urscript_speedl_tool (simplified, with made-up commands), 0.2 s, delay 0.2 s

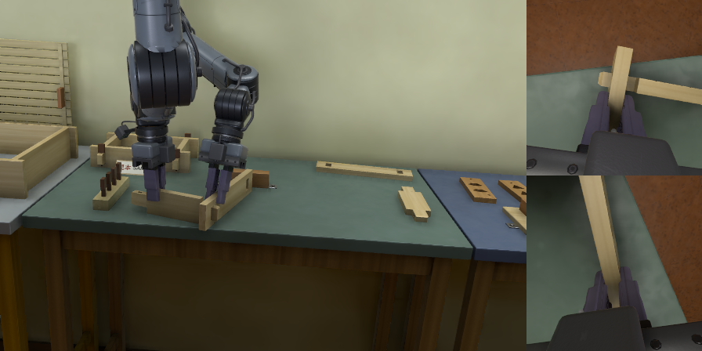R -213 436 1143, 7 100 -3, -34 -1 -94, 15. L -80 431 1127, -13 93 -35, -94 0 34, 15. Base. Camera 484, 2 31 95, 100 -6 0

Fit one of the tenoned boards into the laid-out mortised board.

right: speedl(in_tool([0.023, -0.001, 0.012, -0.01, 0.08, 0.00]), a=5)
right: rq_move(254)
left: speedl(in_tool([0.000, 0.022, -0.001, -0.10, -0.02, 0.03]), a=5)
left: rq_move(255)
set_base([0.000, 0.000, 0.00])
